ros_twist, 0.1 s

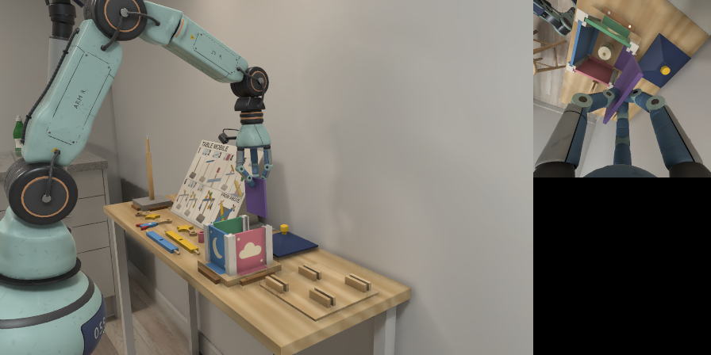R 406 212 223, 3 -6 -100, 89 46 0, 0, tips 0 -12 146, 5 4 146, -5 4 146. Base. Camera 335 -856 462, 9 97 -21, 100 -10 -2

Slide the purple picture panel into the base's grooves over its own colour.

twist: {linear: {x: -0.008, y: 0.006, z: -0.007}, angular: {x: -0.01, y: -0.02, z: 0.05}}
gripper: {position: 0.034}
thumb: {thumb_x: 0.000, thumb_y: 0.000, thumb_z: 0.000}
index: {index_x: 0.000, index_y: 0.000, index_z: 0.000}
middle: {middle_x: 0.000, middle_y: 0.000, middle_z: 0.000}
cmd_vel: {linear: {x: 0.000, y: 0.000}, angular: {z: 0.00}}
